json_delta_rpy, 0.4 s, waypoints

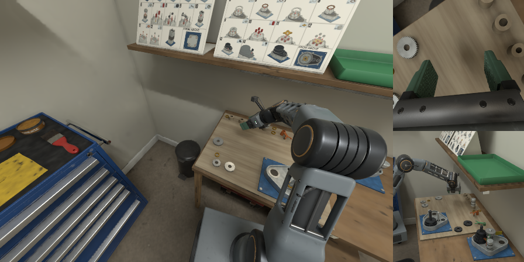R 603 65 923, 33 53 -78, 84 -54 0, 75. Base. Camera 18 189 1408, 67 19 -72, 28 -96 0

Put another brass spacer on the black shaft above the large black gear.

{"arm": {"position": {"x": 119.6, "y": 104.2, "z": -47.1}, "rotation": {"roll": -2.2, "pitch": 1.3, "yaw": 4.5}}}
